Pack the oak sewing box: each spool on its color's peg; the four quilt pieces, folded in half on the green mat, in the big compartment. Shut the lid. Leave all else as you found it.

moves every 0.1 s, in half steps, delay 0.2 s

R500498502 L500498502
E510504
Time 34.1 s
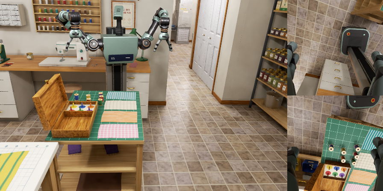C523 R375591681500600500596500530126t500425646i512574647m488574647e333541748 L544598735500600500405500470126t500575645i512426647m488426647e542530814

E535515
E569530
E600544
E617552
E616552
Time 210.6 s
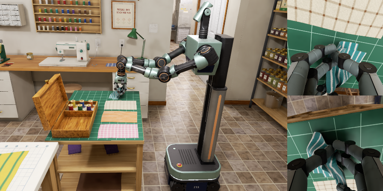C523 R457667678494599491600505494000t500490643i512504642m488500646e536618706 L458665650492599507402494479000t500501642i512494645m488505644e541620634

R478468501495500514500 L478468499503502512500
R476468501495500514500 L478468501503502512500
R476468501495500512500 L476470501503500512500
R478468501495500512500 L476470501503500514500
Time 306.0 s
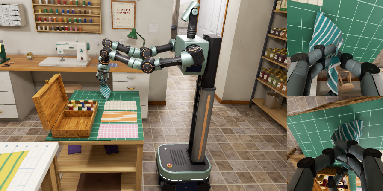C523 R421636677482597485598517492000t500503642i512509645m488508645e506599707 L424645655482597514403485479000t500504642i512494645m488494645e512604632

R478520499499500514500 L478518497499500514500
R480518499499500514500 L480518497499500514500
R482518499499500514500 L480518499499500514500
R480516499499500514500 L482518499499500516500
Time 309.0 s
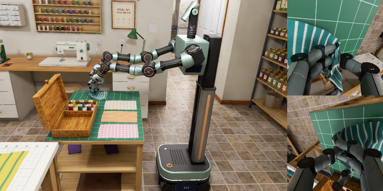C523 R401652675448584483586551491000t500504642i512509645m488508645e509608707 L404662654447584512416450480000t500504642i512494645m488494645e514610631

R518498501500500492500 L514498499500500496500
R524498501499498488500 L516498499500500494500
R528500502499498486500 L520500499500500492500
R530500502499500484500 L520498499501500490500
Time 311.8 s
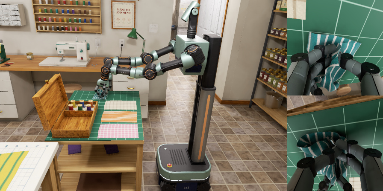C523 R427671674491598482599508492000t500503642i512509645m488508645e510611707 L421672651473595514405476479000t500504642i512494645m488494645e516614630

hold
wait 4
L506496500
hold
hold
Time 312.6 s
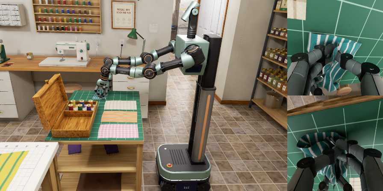C523 R427672674490598482599508492000t500503642i512509645m488508645e510610707 L421672651474596514405477479000t500504642i512494645m488494645e515613630

Lt500505503i500495502m500495502
Rt500508495i500492497m500493497 Lt500520504i500484502m500484502
Rt500490501i500505500m500505500 Lt500532503i500473501m500473501
Rt500475503i500516502m500517502 Lt500522501i500481500m500480500
Rt500469503i500519502m500520502 Lt500509500i500491500m500491500
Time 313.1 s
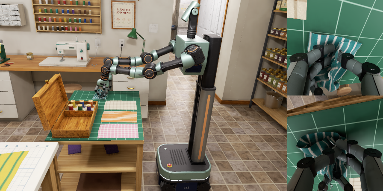C523 R427672674490598482599508492000t500503642i512509645m488508645e510610707 L421672651474596514405477479004t500510644i512489646m488489646e515613630

Rt500475502m500516501 Lt500499500i500499500m500499500
Rt500488500m500508500 Lt500498500
Rt500496500i500503500
hold
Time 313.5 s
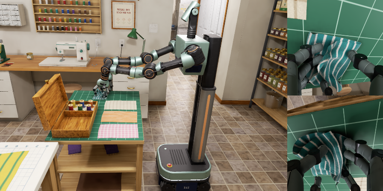C523 R427672674491598482599508492034t500474646i512525647m488525647e510610707 L421672651474596514405477479042t500531646i512471646m488471647e515613630

hold
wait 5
R508496502 L506496500
R510496503500500498500 L508496500
R512494503502500496500 L514494501500500496500
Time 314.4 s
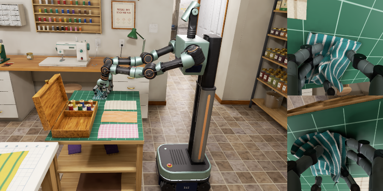C523 R427672674491598482599508492041t500470645i512528647m488528646e510610707 L421672651474596514405477479041t500529646i512472646m488472647e515613630

R514492505502500496500 L518492499498500492500
R518490505502500494500 L522490499499500490500
R520490505504500492500 L526488502499500490500
R520486505504500492500 L524486501499500488500
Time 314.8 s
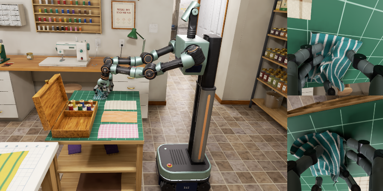C523 R429671674493598483599506492041t500470645i512528647m488528646e510611707 L423671651477596514404480479041t500529646i512472646m488472647e515613630

R520486505504502492500 L524486499499500488500
R518486505502502494500 L524484499499500490500
R516484505502500496500 L524486501498500492500
R514482505 L520482499498498492500
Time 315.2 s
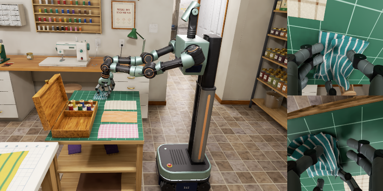C523 R432669675498599486600501492041t500470645i512528647m488528646e510610707 L427669652485598513403487479041t500529646i512472646m488472647e515612630

R512480503502500498500 L520480499498498492500
R512482503504500498500 L518478499498500492500
R510480503504500498500 L518480501498502492500
R508480502502500498500 L518478499498500492500
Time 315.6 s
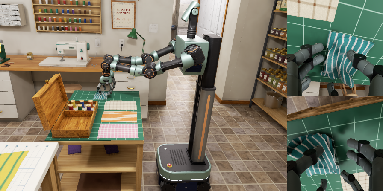C523 R434666676500599487600499491041t500470645i512528647m488528646e511612706 L431666652491599512403493478041t500529646i512472646m488472647e515612631

R506476502502500498500 L518478499498500492500
R506476502502500498500 L518476499498500494500
R506476502502500498500 L518476499498500494500
R506478502502500498500 L516478499498500492500
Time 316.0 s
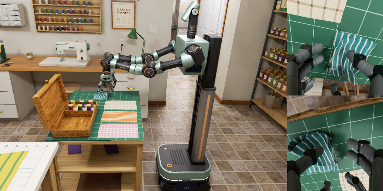C523 R435662676502599489600497491041t500470645i512528647m488528646e510611706 L434662651496599510402499479041t500529646i512472646m488472647e515611631

R506480502502500498500 L512480499498500492500
R506486502 L510484499
R504488502 L510488501498500498500
hold
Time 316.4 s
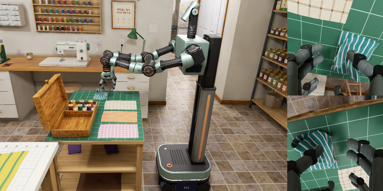C523 R435658677503600491600496491041t500470645i512528647m488528646e510609705 L436658651502600509402503479041t500529646i512472646m488472647e514609631

hold
L504498498
hold
hold
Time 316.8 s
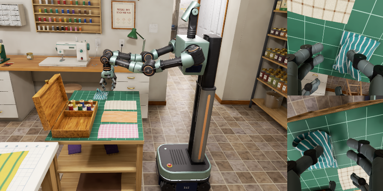C523 R435657677503600491600496491041t500470645i512528647m488528646e509608705 L437657651503600509402504479041t500529646i512472646m488472647e514608632

hold
B502500500
B510500500
B523500500
B535499500
B543499500
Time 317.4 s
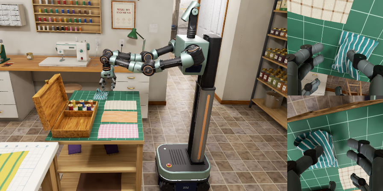C523 R434656677503600491600496491041t500470645i512528647m488528646e508608705 L436656651502600509402504479041t500529646i512472646m488472647e512608632

B545499500
B539499500
B529499500
R514490499500498500500 B514500500
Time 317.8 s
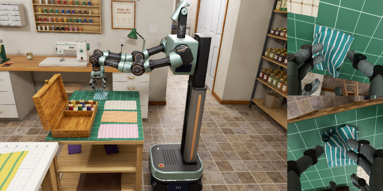C523 R414657676504600491600495491041t500470645i512528647m488528646e491607705 L416657650503600509402505479041t500529646i512472646m488472647e496608631

hold
R514492501
hold
hold
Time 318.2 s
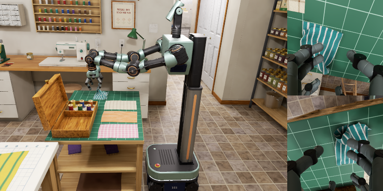C523 R409656676504600491600495492041t500470645i512528647m488528646e483608704 L411656650503600509402504479041t500529646i512472646m488472647e488609631

hold
hold
hold
hold
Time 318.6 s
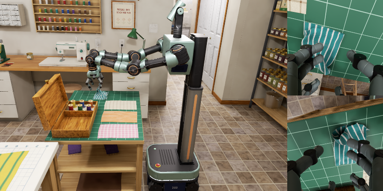C523 R409657676504600491600495492041t500470645i512528647m488528646e484607704 L411657650503600509402505479041t500529646i512472646m488472647e488608631

hold
hold
R504500500t500505500i500495500m500495500 L502500500t500494500i500505500m500505500
R502502500 L502502500
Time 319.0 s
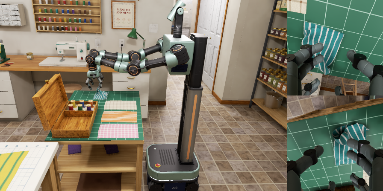C523 R410657676504600491600495492041t500470645i512528647m488528646e483607704 L412656650502600509402504479041t500529646i512472646m488472647e488608631

R504508500502500502500t500505500i500495500 L504508498498502502500t500494500i500505500m500505500
R504512500504500502500t500505500i500495500m500495500 L504514500496504502500t500496500i500505500m500505500
R506516498504500502500t500502500i500498500m500499500 L502516502496506502500t500497499i500501500m500502499
R504516500504500502500t500508497i500493498m500494498 L500518500496506502500t500493498i500504499m500505499
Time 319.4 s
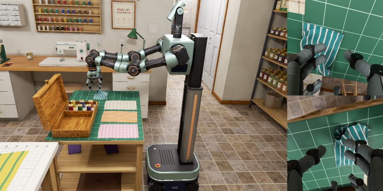C523 R409658676503600492600496492031t500476645i512523647m488524646e484607704 L411658650502600508402504480030t500523646i512477646m488477647e488609631

R504522500506500502500t500503499i500498499m500498499 L500520500496506504500t500498500i500501500m500501500
R502520498506500502500t500508498i500494498m500494499 L502520500496504504500t500495499i500504499m500504499
R504518498504500504500t500498501i500500501m500501501 L502520500496504502500t500503501i500501501m500500501
R504518498504500504500t500503500i500496500m500497500 L502520500496506502500
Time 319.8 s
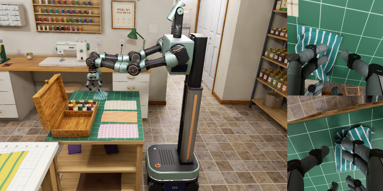C523 R409663676502600496600497492021t500481644i512519646m488520645e484608703 L410663650501600504401501484022t500519645i512479646m488480646e488608632

R504520500t500495502i500503501m500502501 L502518500
R504520500 L504518500
R506522502t500496501 L504520498
R506520502 L506520498
